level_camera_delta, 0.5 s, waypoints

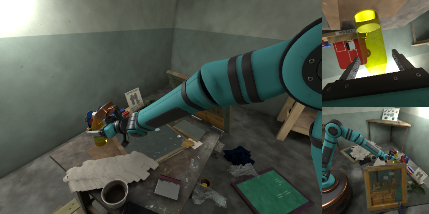R -264 469 569, -88 36 32, -34 0 -94, 85. Camera 569, 3 52 86, 100 -6 0

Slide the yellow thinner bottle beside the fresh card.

R500500500500501500489
